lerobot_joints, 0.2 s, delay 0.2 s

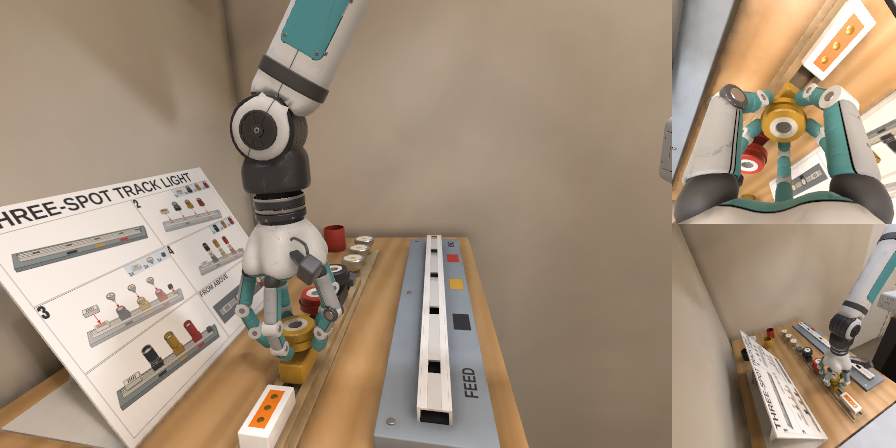R joints -16 43 103 0 34 22, 567 151 72, 0 0 -100, 100 -10 0, 53, tips 0 -34 148, 32 -10 147, 20 28 148, -20 29 148, -33 -11 148. Torso joints 760. Base. Camera 314 497 318, 45 -86 -25, -89 -45 -8
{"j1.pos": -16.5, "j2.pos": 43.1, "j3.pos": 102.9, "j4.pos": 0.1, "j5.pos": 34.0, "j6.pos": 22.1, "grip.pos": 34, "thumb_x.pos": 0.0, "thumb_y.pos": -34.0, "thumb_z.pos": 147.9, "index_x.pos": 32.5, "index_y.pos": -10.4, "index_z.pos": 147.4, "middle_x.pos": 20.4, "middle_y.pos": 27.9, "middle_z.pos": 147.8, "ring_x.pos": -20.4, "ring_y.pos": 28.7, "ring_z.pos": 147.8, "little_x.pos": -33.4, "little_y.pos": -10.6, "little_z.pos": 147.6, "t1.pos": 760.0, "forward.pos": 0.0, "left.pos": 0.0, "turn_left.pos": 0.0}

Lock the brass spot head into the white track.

{"j1.pos": -16.5, "j2.pos": 42.4, "j3.pos": 103.1, "j4.pos": 0.1, "j5.pos": 34.6, "j6.pos": 22.1, "grip.pos": 23, "thumb_x.pos": 0.0, "thumb_y.pos": -11.1, "thumb_z.pos": 135.0, "index_x.pos": 3.0, "index_y.pos": -1.4, "index_z.pos": 129.5, "middle_x.pos": 1.1, "middle_y.pos": 1.1, "middle_z.pos": 129.0, "ring_x.pos": -0.8, "ring_y.pos": 2.0, "ring_z.pos": 129.0, "little_x.pos": -2.9, "little_y.pos": -0.7, "little_z.pos": 128.9, "t1.pos": 760.0, "forward.pos": 0.0, "left.pos": 0.0, "turn_left.pos": 0.0}
